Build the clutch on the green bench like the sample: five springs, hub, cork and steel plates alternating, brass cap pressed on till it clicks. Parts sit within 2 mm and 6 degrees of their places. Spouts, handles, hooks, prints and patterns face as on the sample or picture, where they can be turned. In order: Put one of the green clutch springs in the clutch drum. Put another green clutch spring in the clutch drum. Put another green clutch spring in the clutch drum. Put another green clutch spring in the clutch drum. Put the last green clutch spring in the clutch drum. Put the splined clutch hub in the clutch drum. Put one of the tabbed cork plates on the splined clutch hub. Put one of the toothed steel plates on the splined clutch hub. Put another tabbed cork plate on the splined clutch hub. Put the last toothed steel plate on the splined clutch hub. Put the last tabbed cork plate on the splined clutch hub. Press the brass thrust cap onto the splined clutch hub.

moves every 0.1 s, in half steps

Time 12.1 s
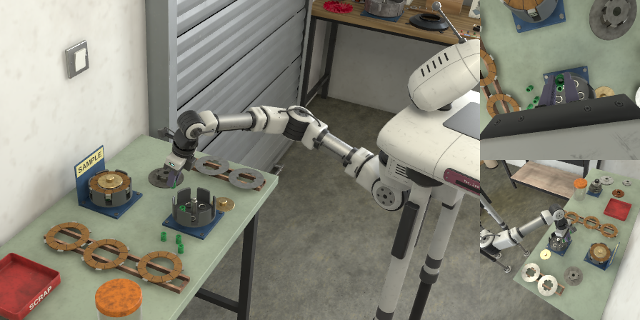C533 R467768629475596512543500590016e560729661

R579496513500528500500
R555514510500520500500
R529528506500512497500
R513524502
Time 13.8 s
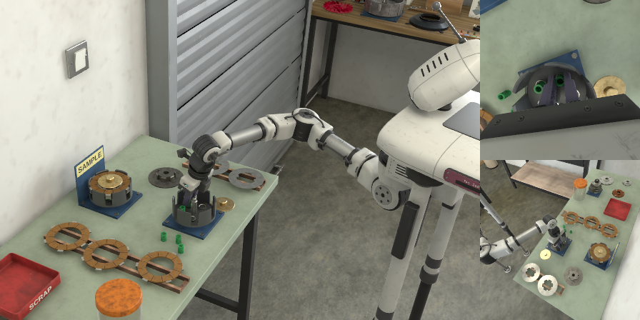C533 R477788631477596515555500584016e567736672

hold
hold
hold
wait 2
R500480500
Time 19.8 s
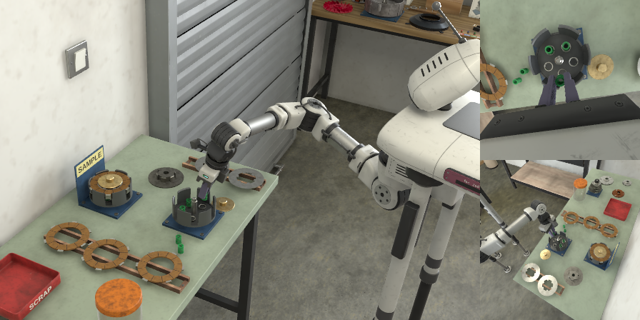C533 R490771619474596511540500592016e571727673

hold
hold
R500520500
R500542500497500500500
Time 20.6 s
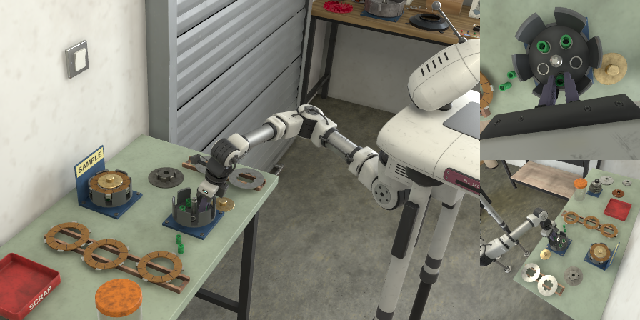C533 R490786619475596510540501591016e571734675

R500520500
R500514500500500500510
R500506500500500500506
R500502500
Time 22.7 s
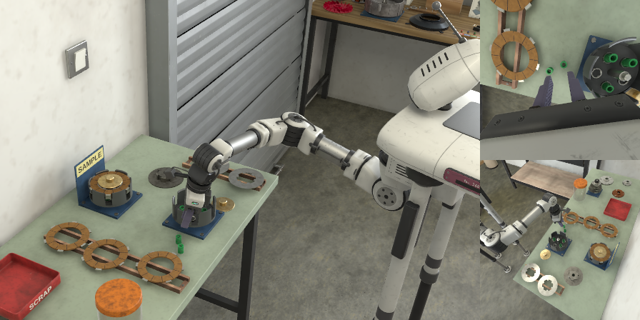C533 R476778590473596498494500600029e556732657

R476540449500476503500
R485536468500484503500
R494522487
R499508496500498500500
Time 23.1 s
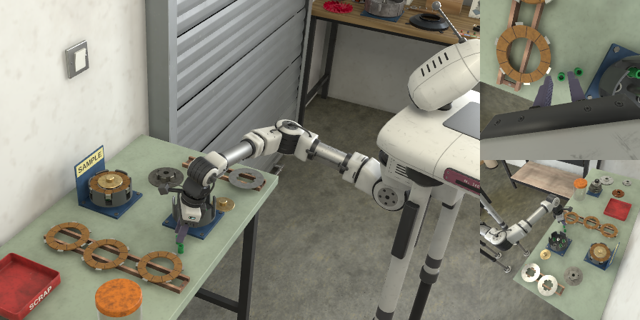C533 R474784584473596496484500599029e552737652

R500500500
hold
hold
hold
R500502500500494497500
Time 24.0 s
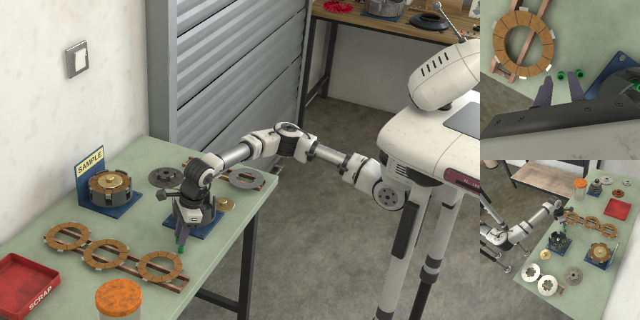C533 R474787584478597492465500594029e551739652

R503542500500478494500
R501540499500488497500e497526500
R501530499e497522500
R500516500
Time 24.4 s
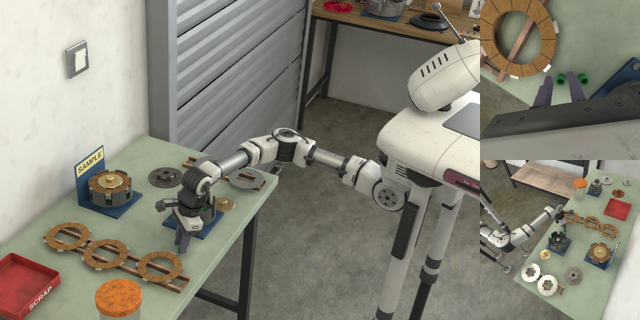C533 R475795584481598491458500591029e551744652

R500504500500500500500
hold
R500500500500500500480
hold
hold
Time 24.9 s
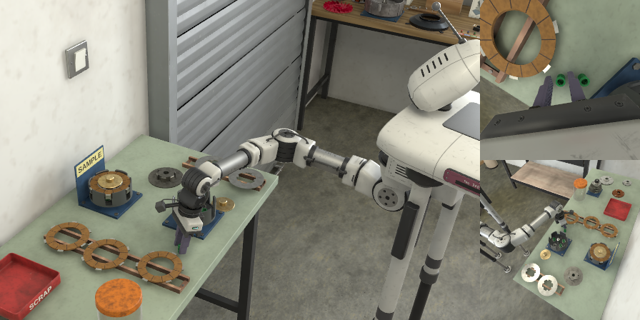C533 R474795584481598491458500591027e551744652

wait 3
R500500500500500500493
hold
hold
R500480500
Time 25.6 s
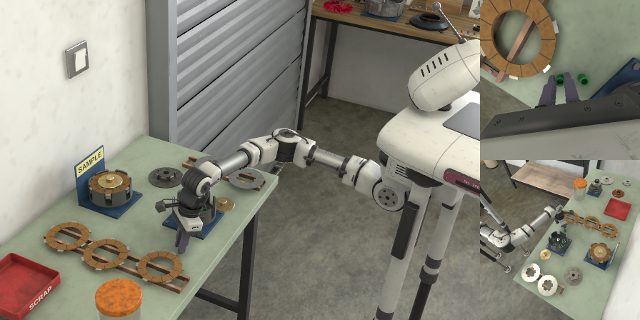C533 R475795584481598491458500591016e551744652

R500454503
R502428511501494499500
R504416523501488499500
R509424543500480500500
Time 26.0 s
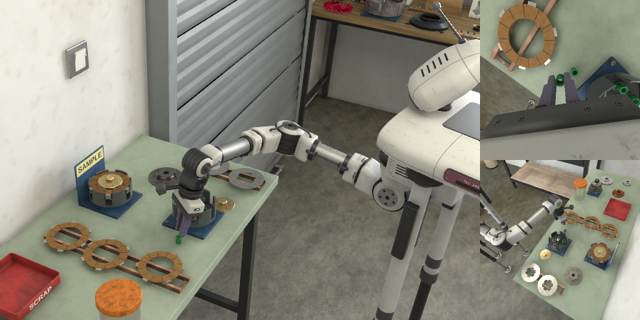C533 R475779588482598490452500588016e552737653

R513442560500470500500
R515462572499466499500
R515476572500464497500
R515484572500466500500
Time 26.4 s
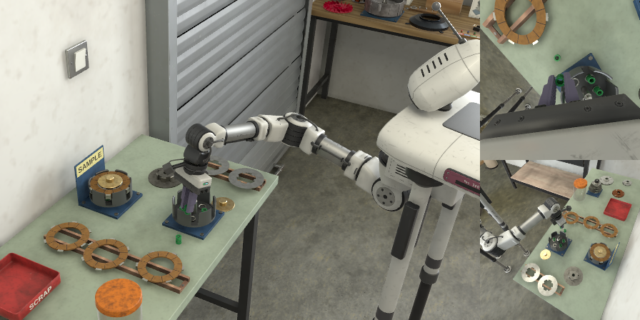C533 R478772601485598486434500575016e558735661

R514490567500468500500
R512498553500474500500
R506506534500482500500
R503506516
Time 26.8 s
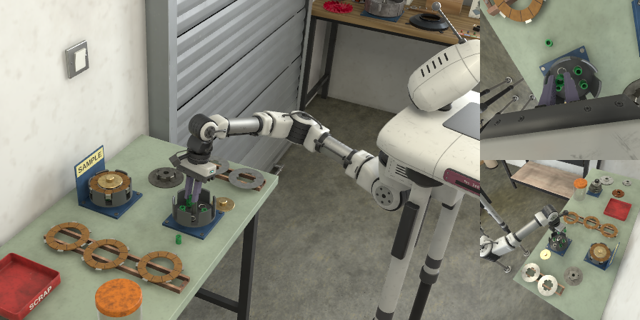C533 R481771613487598483421500561016e563736668

hold
R500500500500500500500
hold
R500504500
R500520497
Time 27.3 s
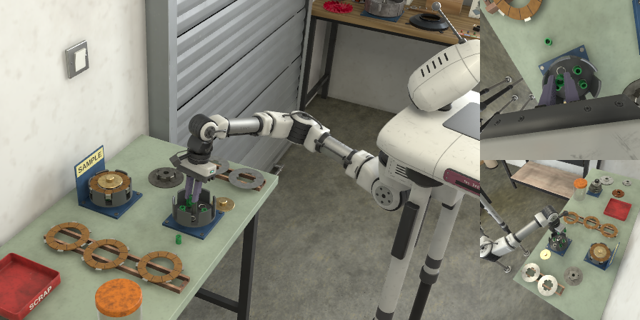C533 R481772613487598483420500560016e563737668

R500538497
R500554500
R500560500
R500548500
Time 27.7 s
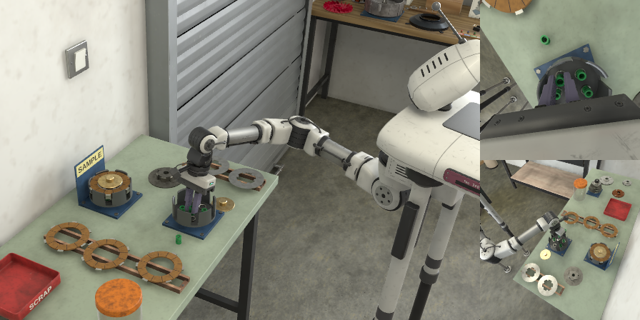C533 R481784613488598483420500560016e564742670

R500534500
R500522500
R501514501500500500510
R501506501500500500506e501508501
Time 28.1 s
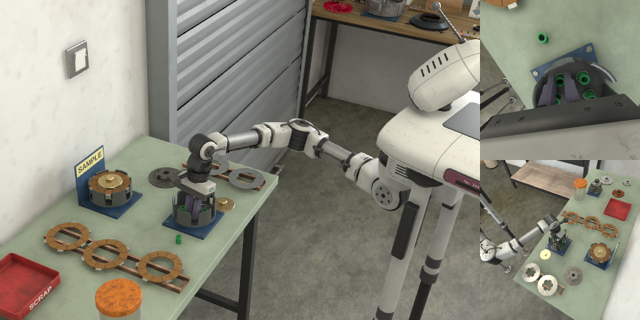C533 R481788613487598483420500560016e564745670

R500502500e500506500
Re500502500
hold
hold
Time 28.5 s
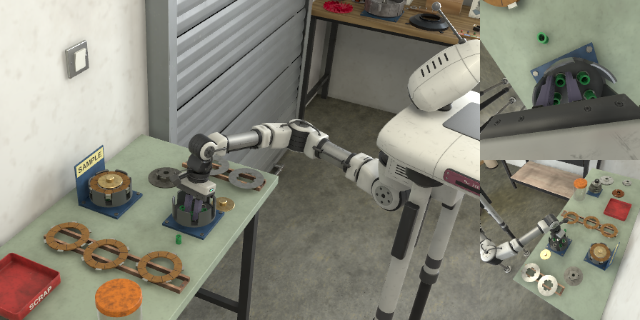C533 R481788613487598483420500560022e564745670

hold
R500480500
R500458500
R500438500
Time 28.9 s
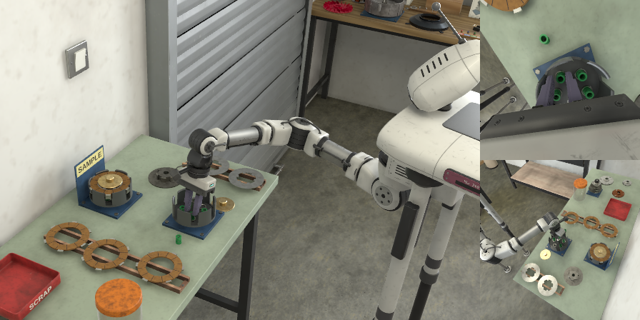C533 R481784613487598483420500560022e564743670

R499428496500502500507
R491440481500508500500
R482464465500514500500
R475494447501522499500
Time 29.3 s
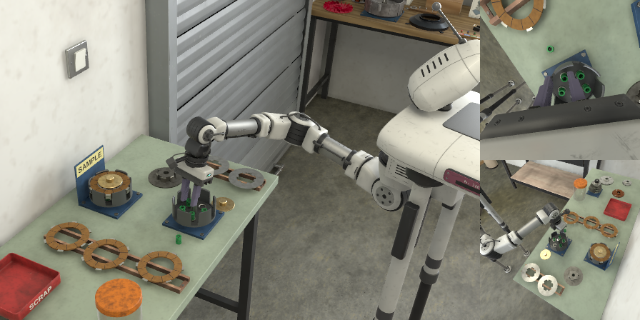C533 R478771608486598484425500566029e561736666

R470516436500528500500
R471538437500528500500
R478552448500522500500
R486550467500514500500
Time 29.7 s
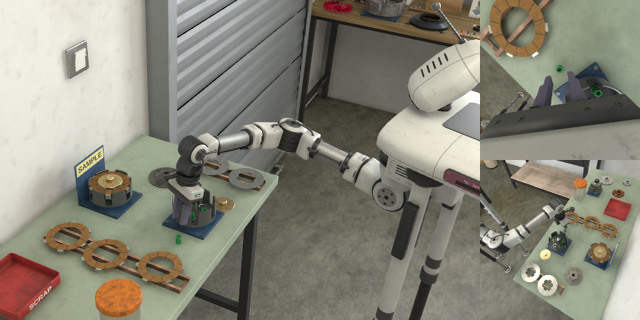C533 R473780595484598487438500579029e554737656

R494540487
R499524499500502503500
hold
R500500500500500500500
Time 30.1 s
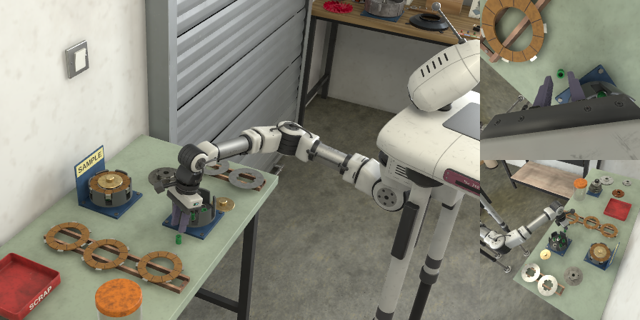C533 R472784595483598488440500580029e554740656

hold
hold
R500514500
R499530499
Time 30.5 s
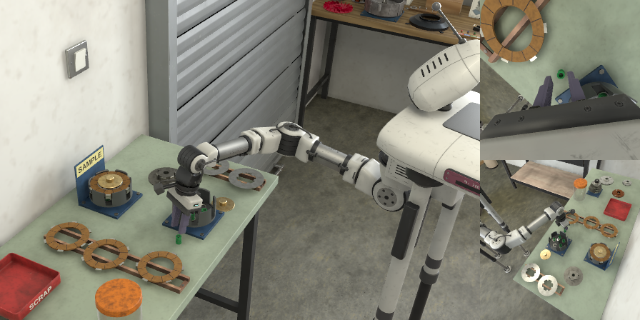C533 R472786594484598488440500580029e554740656

R499542499e501528504
R499542499
R500534500
R500520500
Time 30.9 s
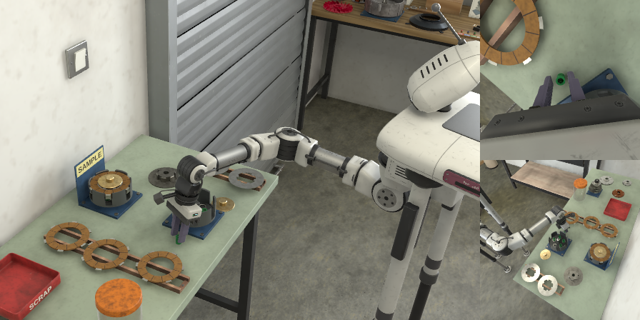C533 R472794594484598488440500580029e553745656

R500510500
R500504500
hold
R500500500500500500480
hold
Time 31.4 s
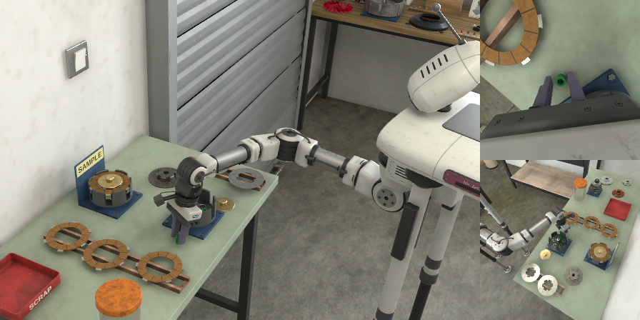C533 R472795594484598488440500580029e553746657

hold
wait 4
R500500500500500500493
hold
hold
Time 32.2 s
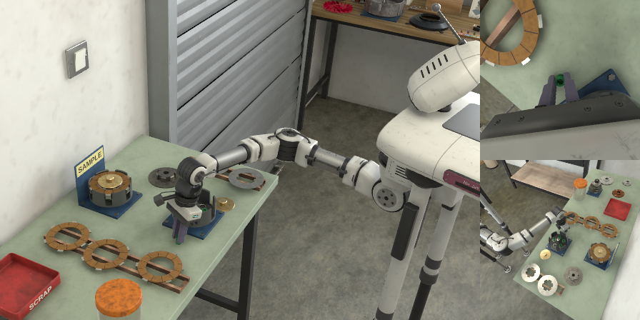C533 R472795594484598488440500580016e553746656

R500476500
R500448503
R505422512500498500500
R513410523
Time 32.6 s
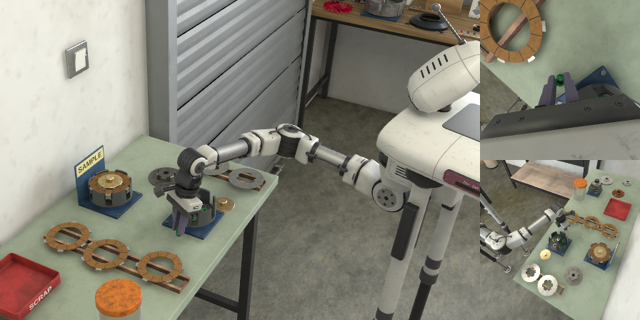C533 R472785595483598487439500579016e554741657

R523416547500498500500
R533432567500496500500
R537452584499494499500
R542470593499494499500
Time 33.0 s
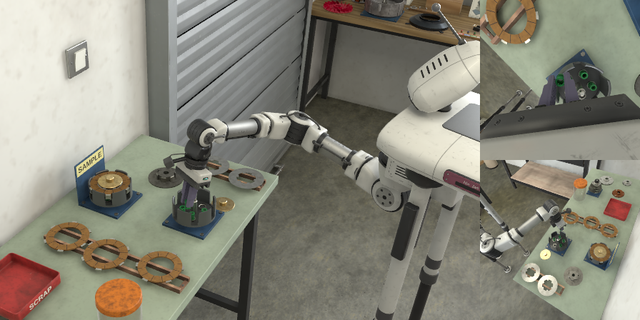C533 R479770609484598487437500578016e562734666

R544484595500494500500
R543496588501494499500e552514556
R530512564501494499500e539520541
R518528538
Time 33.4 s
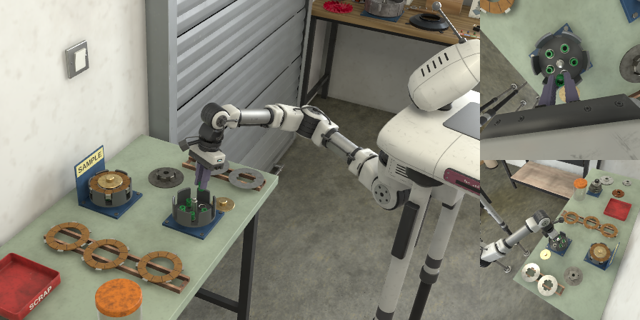C533 R487769627484598486434500575016e573736677

R509522516
hold
hold
hold
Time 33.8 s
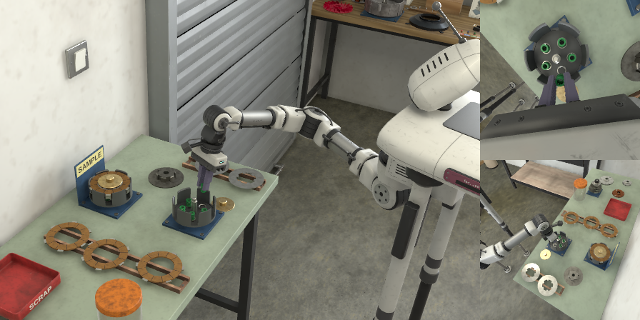C533 R488772629485598487433500575016e574738679

R497520500
R497540500
R497556500
R500558500
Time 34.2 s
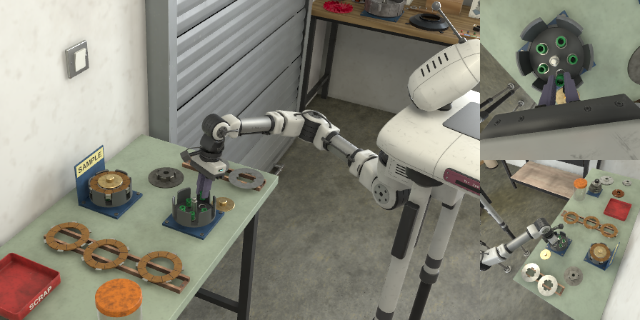C533 R488781629485598487433500575016e575741680

R501548499
R501534499
R500522500
R500514500500500500510
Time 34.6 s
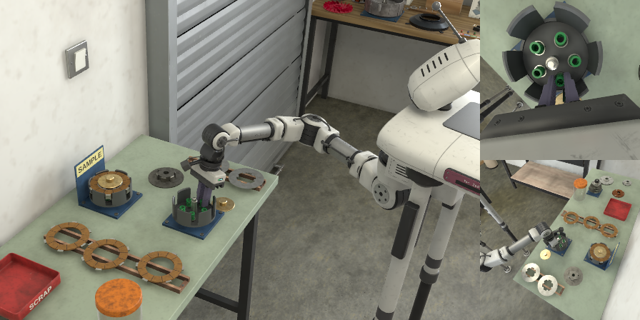C533 R488788629484598487434500575016e575745680

R500506500500500500506
hold
hold
hold
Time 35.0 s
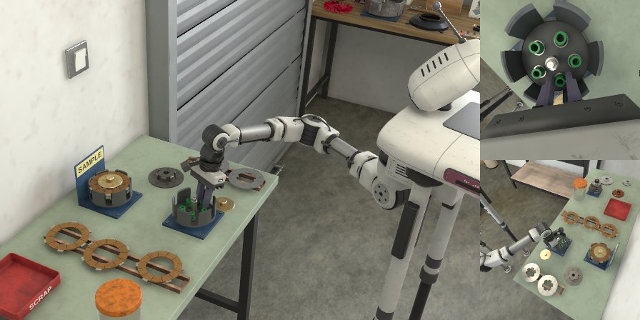C533 R488788629485598487434500575022e575746681

hold
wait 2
R500478500
R500454500
R497430503
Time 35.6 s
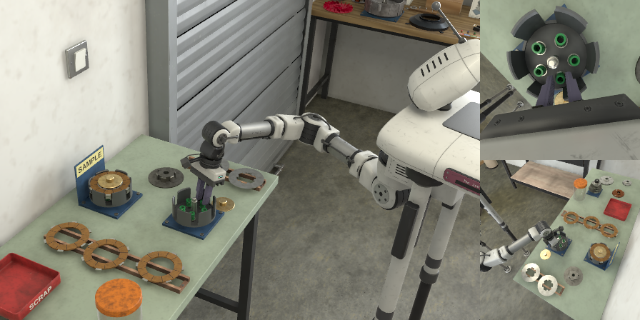C533 R488783629484598487434500575022e575743680

R494422508500504500540
R484436525501516501540
R475462541504528502540
R467484550503532503540
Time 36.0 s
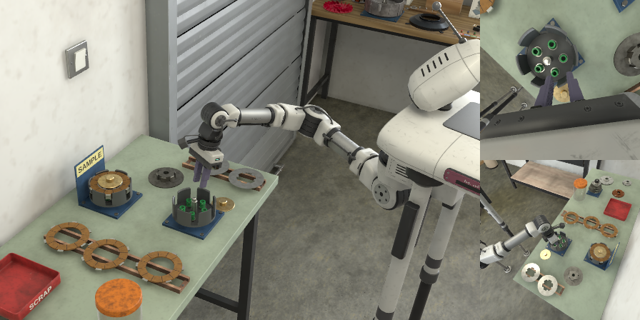C533 R485770634482598490442498582033e574735678

R464500553501534504540
R464510556501536504531
R465514555502536506500
R464518553502534506500
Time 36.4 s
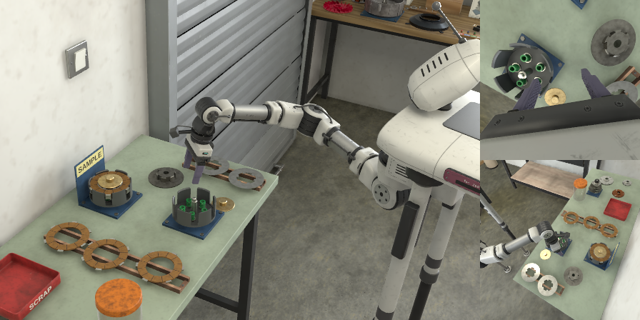C533 R478771644478597495463497593078e574735678

R465520555502534506500
R465520555501534507500
R465520555499534508500
R464520556499536508500
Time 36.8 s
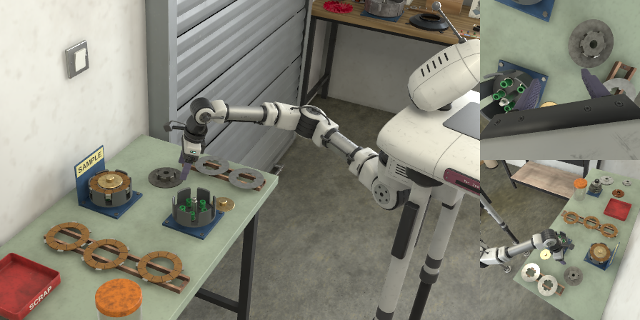C533 R470775656473596502488495599078e572736677

R464520556499536508500
R464520553499534508500
R464520553499532511500
R466520552499532511500
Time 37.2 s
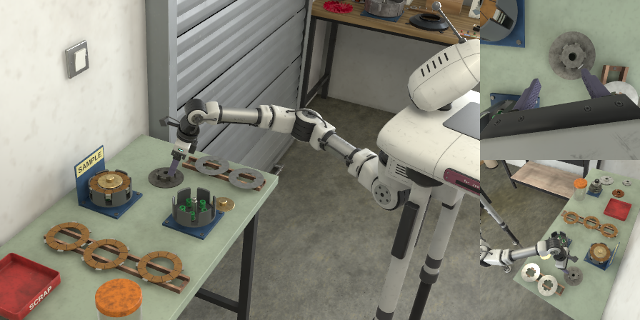C533 R461780669468594509517497598078e569738675

R469522549498532510500
R473522539498526510500
R481518530498518507500
R491508514
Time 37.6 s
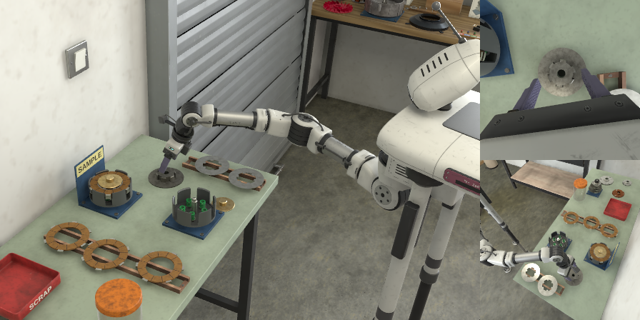C533 R456784678464592514536500593078e567741673

R498502504501502501500
hold
R500500500
R499504499
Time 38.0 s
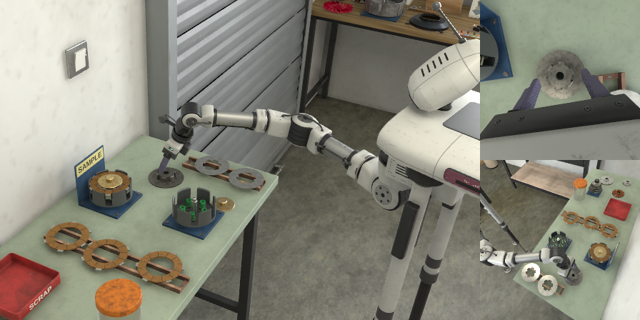C533 R455785679464592515537500593078e567741673

R496518498500494500500
R493536498500492500500
R496548498500492500500
R499550499
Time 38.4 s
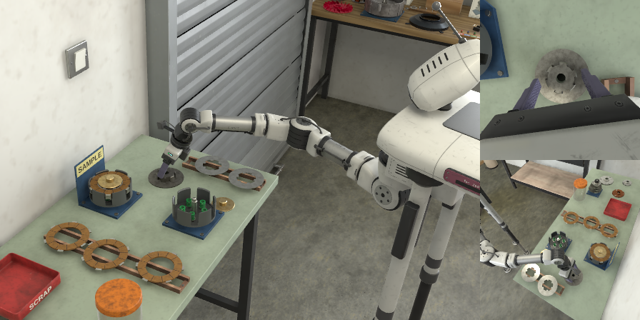C533 R454791679463592513533500594078e566745673

R500538500
R499522499
hold
R500504500500500500460
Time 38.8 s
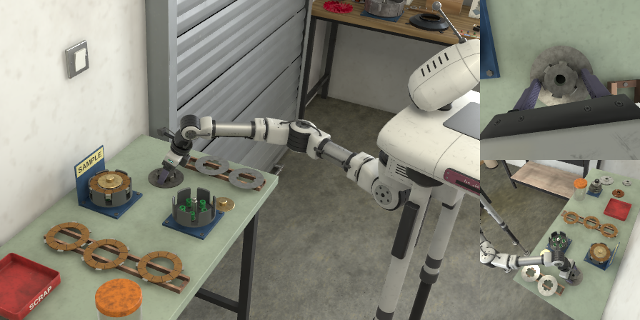C533 R454796679463592513532500595078e567747673

R500504500499498499460
R500506500499498499460
hold
hold
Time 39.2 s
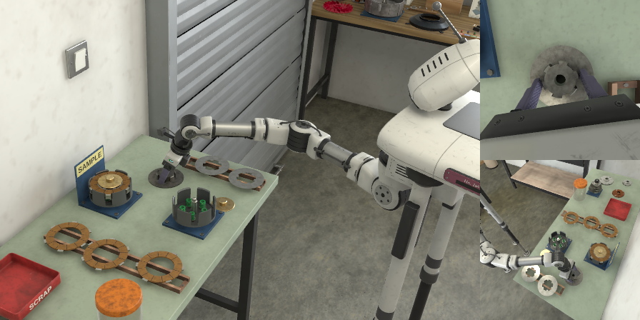C533 R454797678463592512532501595065e567748673

R499504501501500499460
R499504501501500499490
R500504500500500500490
R500504500501502499490
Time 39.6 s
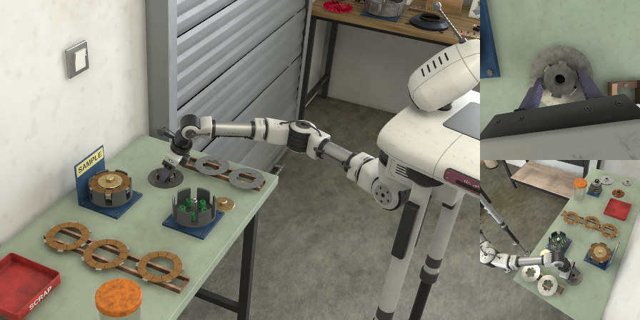C533 R454797678463592512532501595064e567748673

hold
hold
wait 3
R501484501
R501460499e500486497
